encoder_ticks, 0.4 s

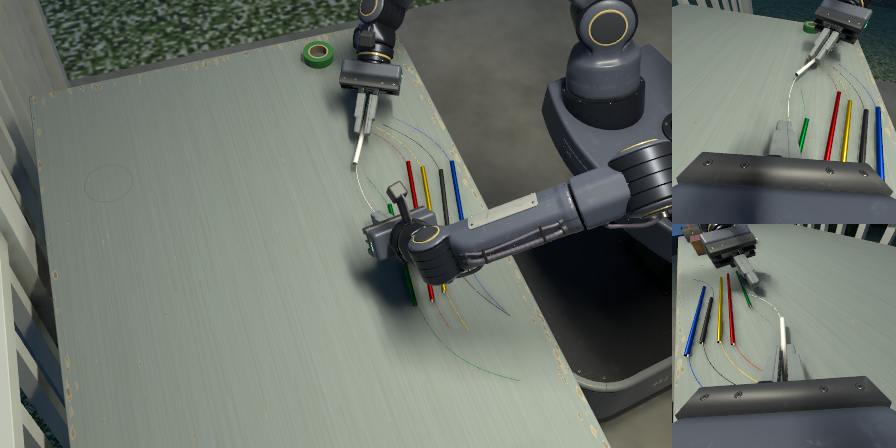R joints 30 32 6 101 57 44 53, 544 -247 32, 52 67 -54, 79 -61 0, 8. L joints -4 62 6 59 34 61 78, 619 -45 36, -3 -82 -58, -100 3 0, 0. Torso joints 394. Camera 1058 714 1196, -25 -54 -80, -90 44 -2
2395,2414,2117,3195,2701,2543,2654,8,2004,2756,2117,2717,2435,2744,2931,0,394

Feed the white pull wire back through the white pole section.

2400,2425,2119,3195,2705,2540,2642,7,2006,2767,2117,2711,2434,2743,2925,3,394
